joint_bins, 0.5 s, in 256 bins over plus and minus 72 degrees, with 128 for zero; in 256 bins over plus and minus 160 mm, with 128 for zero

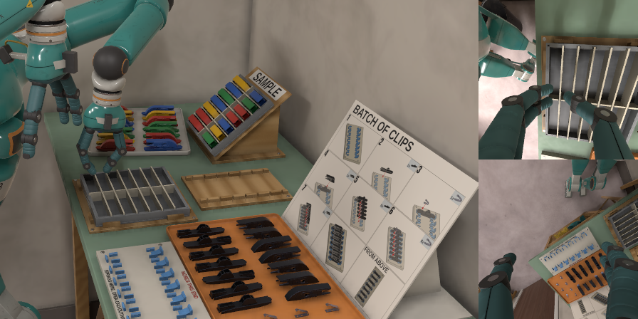R joints 130 88 -62 114 124 -112 -26, 382 -255 1112, 0 0 -100, 0 100 0, 126, tips 0 -75 146, 12 74 147, -12 74 147. L joints 126 71 -93 142 -76 69 126, 299 129 878, -11 -6 -99, 84 53 -12, 16, tips 0 17 147, 12 -16 148, -12 -16 148. Torso joints 389. Base. Camera 881 -1247 1545, -18 90 -40, 98 21 5

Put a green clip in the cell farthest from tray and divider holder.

128 128 128 128 128 128 128 255 128 128 128 128 128 128 128 128 128 128 128 128 128 128 128 128 255 128 166 124 128 89 125 128 91 125 128 128 128 128
